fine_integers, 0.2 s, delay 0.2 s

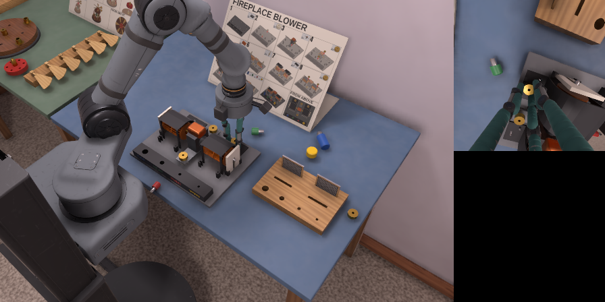R 484 -80 39, 0 0 -100, -46 -89 0, 24. Base. Camera -143 -593 940, 49 43 -76, 63 -78 -3
48449,-7985,3881,-30476,7458,49,2441,0,0,0

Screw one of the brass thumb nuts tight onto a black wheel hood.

48450,-7995,3881,-30484,7439,55,3941,0,1,1
